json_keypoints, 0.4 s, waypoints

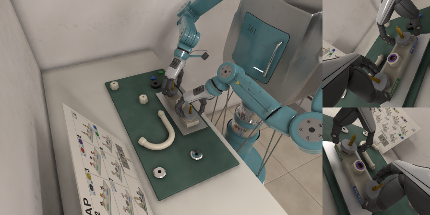R 377 -138 869, 0 0 -100, 91 42 0, 57, tips 15 9 125, 24 81 125, 6 82 126. L 378 11 869, 0 0 -100, -90 43 0, 56, tips 17 -10 125, 23 -82 126, 7 -81 125. Base. Camera 754 496 1480, -33 -64 -70, -90 43 3
{"right": {"points": [376.4, -138.0, 988.7, 341.8, -154.3, 868.6, 411.7, -122.1, 868.8], "thumb": [15.4, 9.4, 124.6], "index": [23.5, 81.1, 125.4], "middle": [6.5, 81.5, 125.7]}, "left": {"points": [377.2, 10.9, 988.6, 343.2, 27.5, 868.5, 412.1, -5.4, 868.7], "thumb": [16.9, -10.4, 124.5], "index": [23.5, -81.8, 125.9], "middle": [6.6, -81.5, 125.2]}, "base": [0.0, 0.0, 0.000]}

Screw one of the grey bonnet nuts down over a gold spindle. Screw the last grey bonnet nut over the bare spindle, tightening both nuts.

{"right": {"points": [376.5, -138.4, 987.5, 342.9, -154.2, 867.5, 410.5, -123.0, 867.5], "thumb": [15.0, 11.9, 124.3], "middle": [6.5, 81.4, 125.7]}, "left": {"points": [378.6, 10.7, 987.4, 345.3, 27.1, 867.4, 412.4, -4.9, 867.4], "thumb": [14.7, -12.0, 124.5], "index": [23.4, -81.7, 125.9], "middle": [6.6, -82.1, 125.7]}, "base": [-0.1, 0.0, 0.000]}
